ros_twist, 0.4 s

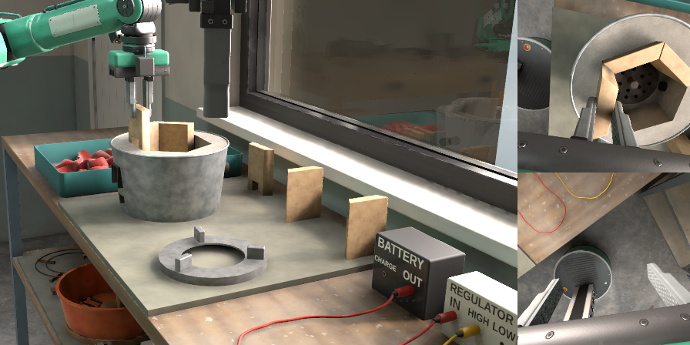R 497 -293 399, 0 0 -100, 0 -100 0, 110. L 355 485 223, 0 0 -100, 91 41 0, 19. Base. Camera 488 -933 507, 8 96 -28, 100 -7 3

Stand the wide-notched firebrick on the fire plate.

right_twist: {linear: {x: 0.000, y: 0.000, z: 0.000}, angular: {x: 0.00, y: 0.00, z: 0.00}}
right_gripper: {position: 0.110}
left_twist: {linear: {x: 0.000, y: 0.001, z: -0.032}, angular: {x: 0.00, y: 0.00, z: 0.00}}
left_gripper: {position: 0.000}
cmd_vel: {linear: {x: 0.000, y: 0.000}, angular: {z: 0.000}}
